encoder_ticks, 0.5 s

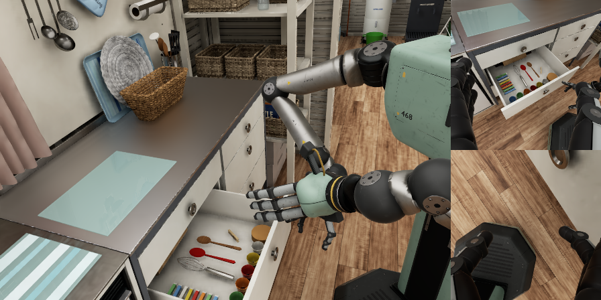R joints 65 50 -131 128 -10 -61 -160, 326 -174 182, 39 10 -91, 26 -97 0, 86, tips 0 -53 145, 23 101 131, 0 51 147, -23 102 129. L joints 68 47 -44 105 -65 17 162, 570 51 637, 17 -86 -48, -98 -19 0, 126, tips 0 76 145, 23 -74 147, 0 -74 147, -23 -74 147. Torso joints 718. Camera 868 541 1095, -29 -80 -52, -92 39 -9
2791,2620,555,3506,1939,1353,232,86,0,-53,145,23,101,131,0,51,147,-23,102,129,2825,2579,1546,3246,1307,2246,3886,126,0,76,145,23,-74,147,0,-74,147,-23,-74,147,718

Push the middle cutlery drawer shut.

2787,2614,538,3479,1986,1373,200,86,0,-53,145,23,104,128,0,51,147,-23,102,129,2825,2578,1546,3245,1307,2246,3886,126,0,76,145,23,-74,147,0,-74,147,-23,-74,147,718
